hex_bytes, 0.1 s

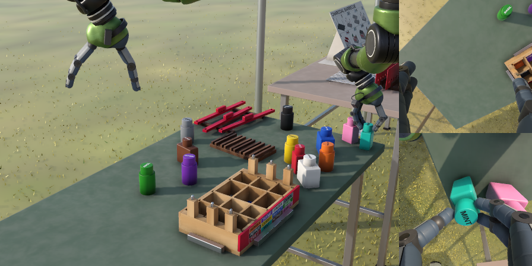R 550 668 1647, 14 98 13, -71 0 70, 27, tips 0 -23 145, 12 21 147, -12 21 147. L -220 365 1171, -16 99 5, 97 15 19, 126, tips 0 75 145, 12 -74 147, -12 -74 147. Base. Camera 1529, 0 39 92, 100 1 0

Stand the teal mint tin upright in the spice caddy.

800800800800800800DB98008178008007E68018007E4800800800800800800800000800800800800800800800800800800800800
